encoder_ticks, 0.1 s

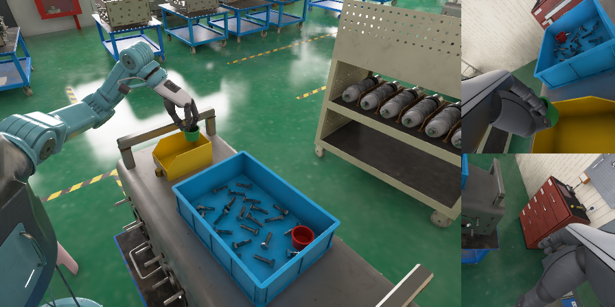R joints 20 108 58 119 -66 101 -135, 373 -330 1129, 0 0 -100, 100 0 0, 96, tips 15 -12 123, 21 106 124, 4 106 125. L joints -5 67 65 123 87 -91 5, 422 462 949, 10 -2 -99, -98 17 -11, 1, tips 16 -39 125, 21 -54 126, 4 -56 125. Torso joints 134. Camera 675 -197 1408, -14 77 -63, 99 17 -1
2272,3279,2710,3407,1297,3194,516,96,15,-12,123,21,106,124,4,106,125,1986,2808,2783,3448,3041,1010,2101,1,16,-39,125,21,-54,126,4,-56,125,134

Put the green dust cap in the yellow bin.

2272,3279,2710,3407,1297,3194,516,96,15,-12,123,21,106,124,4,106,125,1982,2801,2778,3453,3035,1014,2098,0,16,-48,121,21,-48,123,4,-52,124,134
